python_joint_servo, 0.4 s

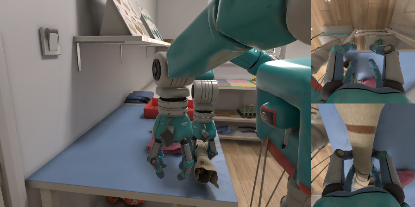R joints 125 22 -109 108 113 -50 142, 342 11 37, 0 1 -100, 70 -72 -1, 30, tips 0 -22 122, 17 0 122, 0 22 123, -22 0 123. L joints 119 67 -108 116 -68 69 105, 424 225 120, -1 1 -100, 74 67 0, 43, tips 0 29 123, 28 0 123, 0 -28 123, -28 0 123. Torso joints 296. Base. Camera 405 646 371, 12 -96 -24, -99 -13 0
right.servo_j([2.184, 0.384, -1.905, 1.887, 1.972, -0.868, 2.476])
right.gripper.move(0.030)
right.move_thumb(0.000, -0.022, 0.122)
right.move_index(0.017, 0.000, 0.122)
right.move_middle(0.000, 0.022, 0.123)
right.move_ring(-0.022, 0.000, 0.123)
left.servo_j([2.084, 1.164, -1.886, 2.022, -1.191, 1.204, 1.837])
left.gripper.move(0.043)
left.move_thumb(0.000, 0.029, 0.123)
left.move_index(0.028, 0.000, 0.123)
left.move_middle(0.000, -0.028, 0.123)
left.move_ring(-0.028, 0.000, 0.123)
torso.move(0.296)
base.move(0.000, 0.000, 0.000)

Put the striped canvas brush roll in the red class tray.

right.servo_j([2.191, 0.397, -1.892, 1.888, 1.986, -0.885, 2.466])
right.gripper.move(0.013)
right.move_thumb(0.000, -0.014, 0.119)
right.move_index(0.006, 0.000, 0.116)
right.move_middle(0.000, 0.005, 0.115)
right.move_ring(-0.005, 0.000, 0.116)
left.gripper.move(0.044)
left.move_middle(0.000, -0.029, 0.123)
